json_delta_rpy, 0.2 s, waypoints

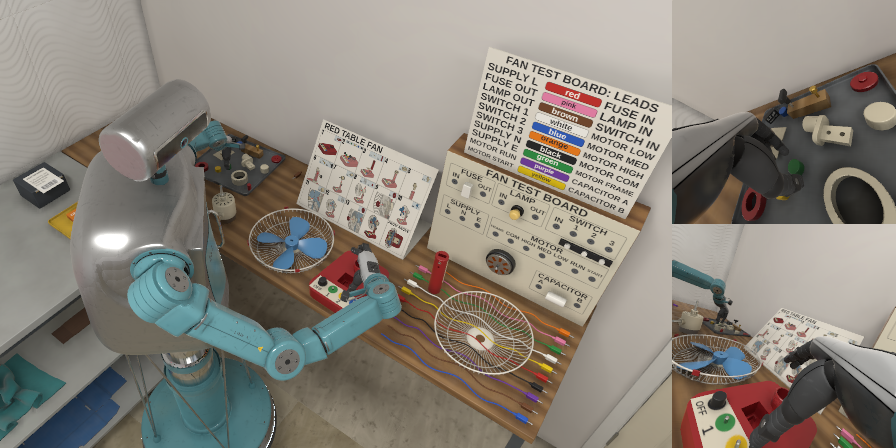R 493 12 121, -26 51 -82, 27 85 44, 96, tips 15 -12 123, 21 106 124, 4 106 125. L 156 644 35, 0 -1 -100, -8 -100 1, 21, tips 15 -22 125, 15 -72 126, 6 -44 74. Base. Camera 265 -932 1281, 13 69 -71, 99 -16 2

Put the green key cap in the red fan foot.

{"right": {"position": {"x": 0.0, "y": 0.3, "z": -0.1}, "rotation": {"roll": -0.4, "pitch": -0.2, "yaw": -0.2}, "thumb": {"thumb_x": 0.0, "thumb_y": 0.1, "thumb_z": 0.0}, "index": {"index_x": 0.0, "index_y": -0.1, "index_z": 0.0}}, "left": {"position": {"x": 0.0, "y": 0.0, "z": -16.0}, "rotation": {"roll": 0.0, "pitch": 0.1, "yaw": -0.3}, "thumb": {"thumb_x": 0.5, "thumb_y": 0.3, "thumb_z": 0.1}, "middle": {"middle_x": 0.2, "middle_y": 0.5, "middle_z": -1.1}}, "base": {"forward": 0.1, "left": 0.9, "turn_left": 0.0}}
